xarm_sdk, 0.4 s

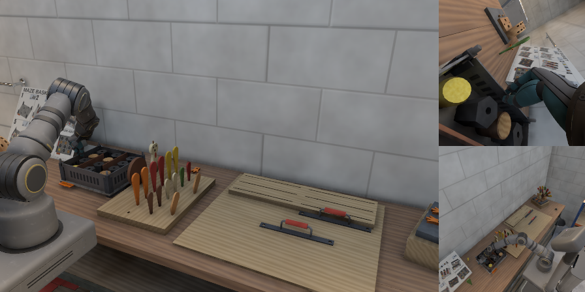R 554 334 85, 27 5 -96, 12 99 9, 0, tips 13 32 105, 18 43 105, 3 45 104. Base. Camera -410 -725 657, 84 39 -38, 42 -91 1
arm.set_servo_cartesian([553.8, 333.8, 84.6, 174.7, 14.9, 171.9])
arm.set_gripper_position(0)
arm.move_thumb(12.8, 31.8, 104.5)
arm.move_index(18.0, 42.7, 105.3)
arm.move_middle(3.0, 45.0, 104.4)
base.move(0.0, 0.0, 0.0)

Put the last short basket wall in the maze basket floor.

arm.set_servo_cartesian([553.5, 333.2, 83.3, 174.8, 14.9, 171.9])
arm.set_gripper_position(61)
arm.move_thumb(12.7, 28.9, 104.6)
arm.move_index(19.2, 46.5, 105.4)
arm.move_middle(3.1, 48.8, 104.3)
base.move(0.0, 0.2, 0.0)
